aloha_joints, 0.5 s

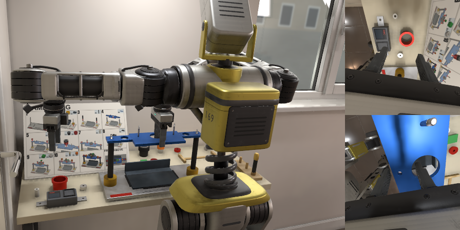R joints 101 -6 -110 102 -83 67 15, 291 91 204, 0 0 -100, 100 0 0, 53. L joints 96 88 -110 103 -93 76 -89, 355 462 191, 0 0 -100, 97 -25 0, 62. Torso joints 478. Base. Camera -772 477 668, 88 -36 -30, -35 -93 8
[1.672, 1.534, -1.914, 1.806, -1.626, 1.335, -1.545, 0.56, 1.769, -0.109, -1.922, 1.781, -1.448, 1.173, 0.261, 0.48, 0.478, 0.000, 0.000, 0.000]

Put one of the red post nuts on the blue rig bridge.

[1.650, 1.476, -1.910, 1.841, -1.637, 1.318, -1.437, 0.56, 1.805, -0.089, -1.881, 1.805, -1.412, 1.204, 0.257, 0.46, 0.478, 0.000, 0.000, 0.000]
